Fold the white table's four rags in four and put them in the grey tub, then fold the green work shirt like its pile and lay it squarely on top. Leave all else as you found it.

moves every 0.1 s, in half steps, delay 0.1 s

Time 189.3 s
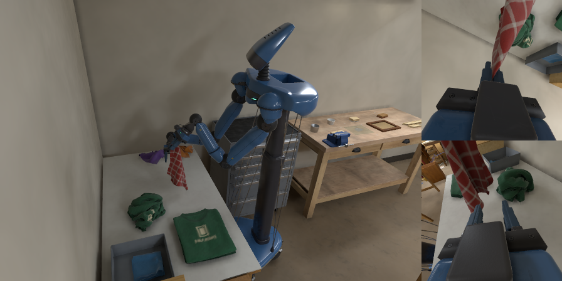C528 R439754641507531405400500492045e515733692 L447708606437575483545519413006e532726601

L502500501500502500500
hold
hold
hold
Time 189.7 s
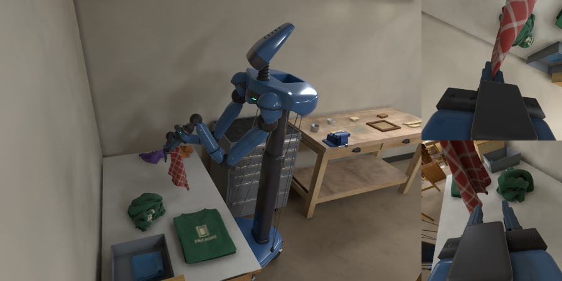C528 R439754641507532405400500492045e514732692 L447709606436576484544519412006e533726601

hold
hold
hold
hold
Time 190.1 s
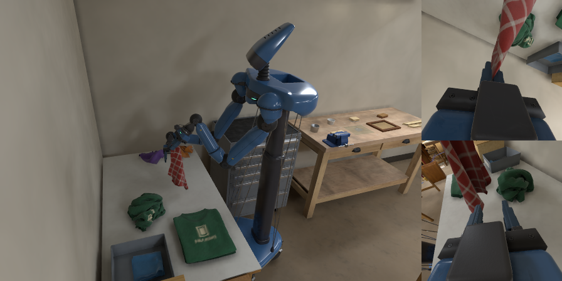C528 R439754641507532405400500492045e514732692 L447709606436576484544519412006e533726601

hold
hold
hold
hold
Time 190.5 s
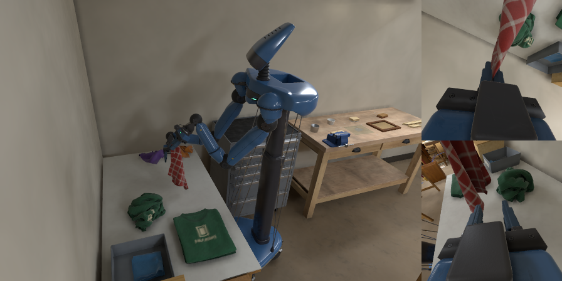C528 R439754641507532405400500492045e514732692 L447709606436576484544519412006e533726601

hold
hold
hold
hold
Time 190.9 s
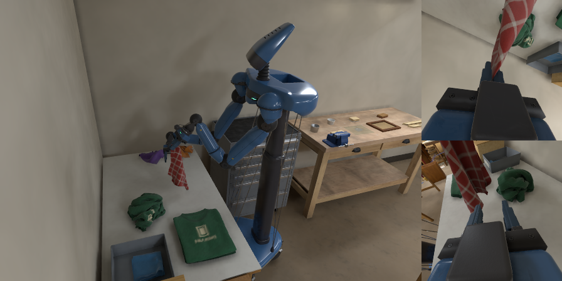C528 R439754641507532405400500492045e514732692 L447709606436576484544519412006e533726601

hold
hold
hold
hold
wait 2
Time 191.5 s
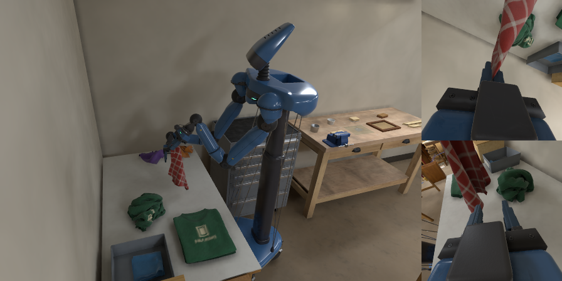C528 R439754641507532405400500492045e514732692 L447709606436576484544519412006e533726601

hold
hold
hold
hold
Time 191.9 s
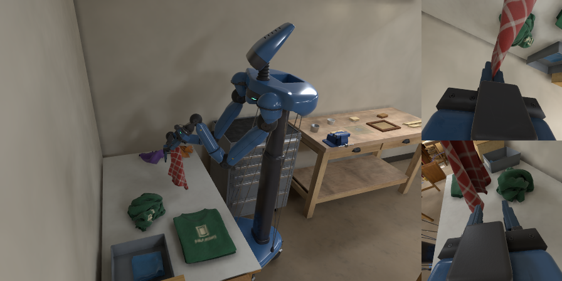C528 R439754641507532405400500492045e514732692 L447709606436576484544519412006e533726601

hold
hold
hold
hold
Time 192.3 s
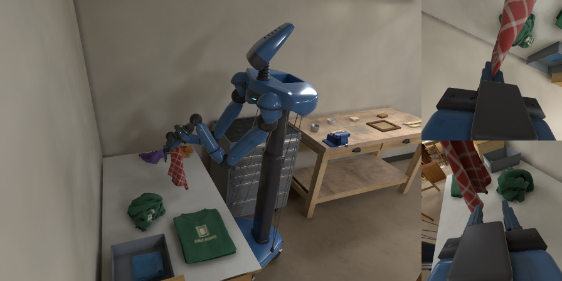C528 R439754641507532405400500492045e514732692 L447709606436576484544519412006e533726601

hold
hold
hold
hold
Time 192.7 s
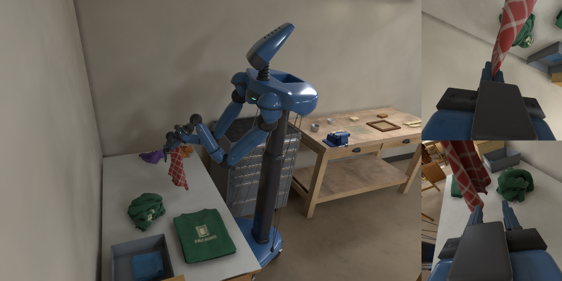C528 R439754641507532405400500492045e514732692 L447709606436576484544519412006e533726601

hold
hold
hold
hold
hold
